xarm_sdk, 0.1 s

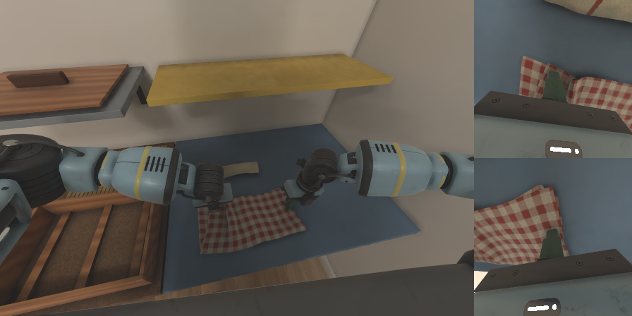R 430 -214 16, -1 21 -98, 10 -97 -21, 0. L 458 40 20, 24 3 -97, 10 -100 0, 0. Base. Head -6 47. Camera 176 -8 548, 68 -7 -73, -10 -100 0
right.set_servo_cartesian([429.9, -213.9, 16.1, -167.9, -0.4, 6.0])
right.set_gripper_position(0)
left.set_servo_cartesian([458.2, 40.5, 20.2, -179.8, -13.8, 5.5])
left.set_gripper_position(0)
base.move(0.0, 0.0, 0.0)
head.move(-5.7, 46.9)

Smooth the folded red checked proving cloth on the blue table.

right.set_servo_cartesian([430.0, -214.8, 13.1, -168.1, -0.3, 5.9])
left.set_servo_cartesian([458.5, 44.3, 15.3, -179.9, -13.9, 5.5])
base.move(0.1, 0.0, 0.0)
